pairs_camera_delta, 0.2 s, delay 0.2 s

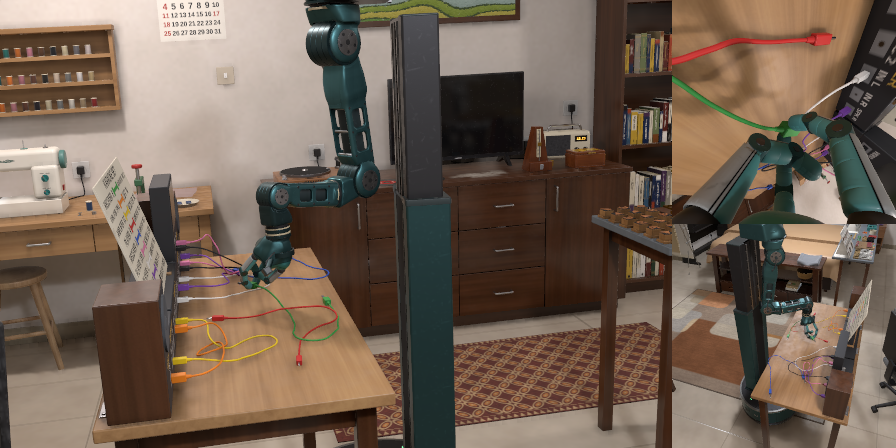R -199 150 1874, -45 74 51, -70 -64 31, 23, tips 0 29 106, 13 7 150, -13 7 149. Base. Camera 628, -5 -97 -23

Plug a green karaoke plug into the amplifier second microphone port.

position x=-47 y=+1 z=-8 rotation rx=-1.0 ry=-18.9 rz=-4.1 grip=-15 thumb thumb_x=+0 thumb_y=+0 thumb_z=+1 index index_x=-18 index_y=-10 index_z=-11 middle middle_x=+17 middle_y=-10 middle_z=-11 | base forward=+0 left=+0 turn_left=+0.0
